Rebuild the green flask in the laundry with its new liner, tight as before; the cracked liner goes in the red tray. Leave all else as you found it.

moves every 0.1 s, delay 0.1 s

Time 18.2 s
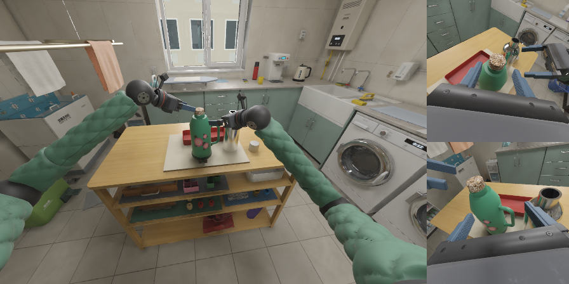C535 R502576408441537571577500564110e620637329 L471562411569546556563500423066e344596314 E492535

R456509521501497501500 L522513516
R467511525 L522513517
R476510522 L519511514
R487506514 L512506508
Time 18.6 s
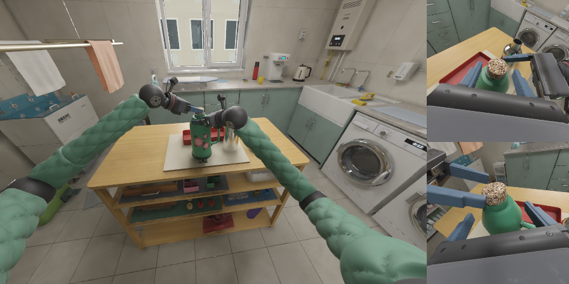C535 R482578415437535569574500568110e604639336 L479568418569546556563500423066e352598320 E492535

R493503507 L508503503
R497500503 L504500501
hold
hold
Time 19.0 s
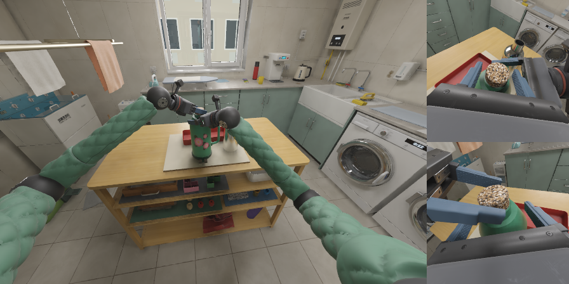C535 R478581420437534569574500568110e600640338 L483570420569546556563500423066e355599322 E492535

R501499499500500500472 L500499499500500500460
L501499499500500500460
L501499499500500500460
L500499499500500500490
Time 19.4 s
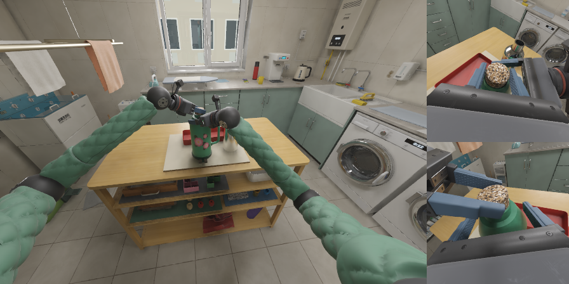C535 R478581420437535569574500568094e600640338 L483570421569546556563500423047e355599322 E492535

L500498499500500499490
R499503499 L501498499500500500490
L501498499500500500500
hold
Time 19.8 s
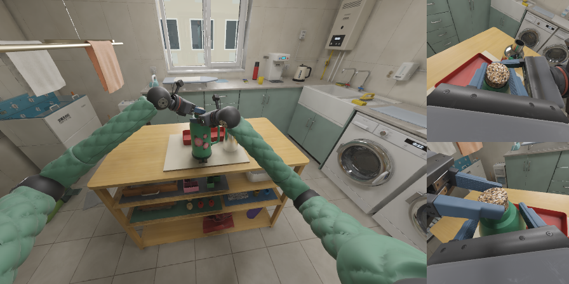C535 R478580421436533570574500567088e600640338 L483570421569546556563500423046e355600322 E492535

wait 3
R499504499 L501494499
R499505499 L500489499
R499506499 L500483499
R499507498499500499500 L500475498
L499463497
